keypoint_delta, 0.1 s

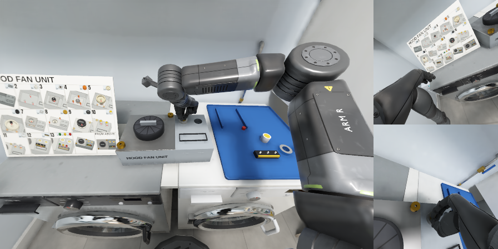R -2 333 413, -1 100 1, 46 0 89, 0, tips 15 42 121, 22 52 122, 6 53 122, -10 40 61, -21 40 55. L -487 243 28, 0 100 0, 25 0 -97, 96, tips 15 12 123, 21 -106 124, 4 -106 125, -13 -107 122, -28 -104 102. Base. Head -20 35. Camera 447, 3 67 75, 100 -5 0

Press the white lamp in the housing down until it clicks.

R502502505495501483512500514t500486504i502512503m500510503r500500503l500499503 L501500503499499499499500499 B500500500
